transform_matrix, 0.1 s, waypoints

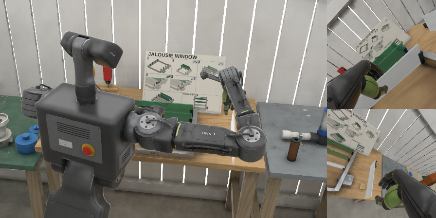R 433 -394 290, 1 1 -100, 100 -9 1, 28, tips 14 25 124, 21 69 125, 4 68 125, -12 69 122, -27 71 110. L 511 -71 87, 37 11 -92, -92 -10 -38, 22, tips 15 -28 125, 21 -66 125, 4 -65 125, -13 -66 122, -28 -68 110. Base. Camera -968 -630 1134, 80 29 -52, 36 -93 3
right matrix: 0.091 0.996 0.007 0.433 0.996 -0.091 0.009 -0.394 0.010 0.006 -1.000 0.290; gripper: 0.028; thumb: 0.014 0.025 0.124; index: 0.021 0.069 0.125; middle: 0.004 0.068 0.125; ring: -0.012 0.069 0.122; little: -0.027 0.071 0.110
left matrix: 0.134 -0.918 0.373 0.511 -0.989 -0.098 0.114 -0.071 -0.069 -0.384 -0.921 0.087; gripper: 0.022; thumb: 0.015 -0.028 0.125; index: 0.021 -0.066 0.125; middle: 0.004 -0.065 0.125; ring: -0.013 -0.066 0.122; little: -0.028 -0.068 0.110
base: 0.000 0.000 0.000

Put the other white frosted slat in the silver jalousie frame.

right matrix: 0.279 0.960 0.007 0.466 0.960 -0.279 0.009 -0.396 0.010 0.005 -1.000 0.267; gripper: 0.030; thumb: 0.015 0.024 0.124; middle: 0.004 0.069 0.125; little: -0.027 0.072 0.109
left matrix: 0.133 -0.921 0.366 0.499 -0.987 -0.091 0.130 -0.062 -0.086 -0.379 -0.921 0.121; gripper: 0.026; thumb: 0.015 -0.026 0.125; index: 0.021 -0.068 0.125; middle: 0.004 -0.067 0.125; ring: -0.013 -0.068 0.122; little: -0.028 -0.070 0.109
